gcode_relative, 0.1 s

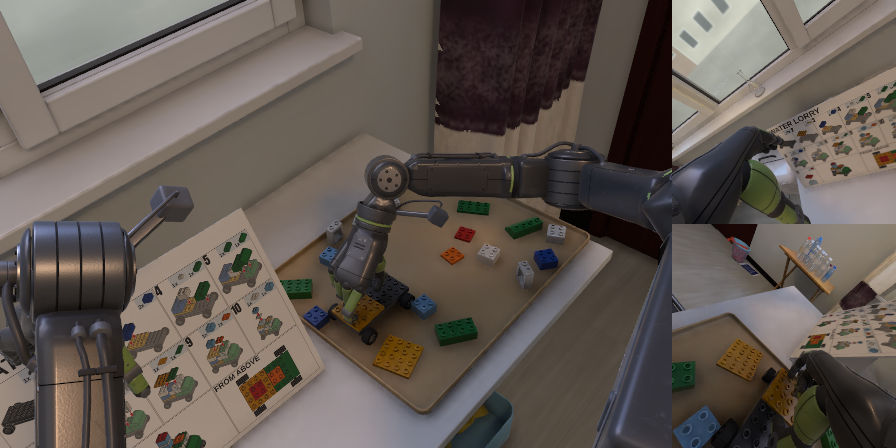R 484 -152 48, -1 1 -100, 3 100 1, 36, tips 15 13 109, 14 85 113, 6 43 74, -10 40 66, -21 39 59. L 533 249 365, 0 0 -100, -100 0 0, 96, tips 15 12 123, 21 -106 124, 4 -106 125, -13 -107 122, -28 -104 102. Base. Camera 116 385 835, 45 -59 -67, -84 -53 -9

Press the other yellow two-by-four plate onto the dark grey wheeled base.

T1 G91 G1 X0.0 Y-0.2 Z1.1 A0.0 B0.0 C0.0 S36.7
T1 M100 (index) 0.7 -1.0 -0.8
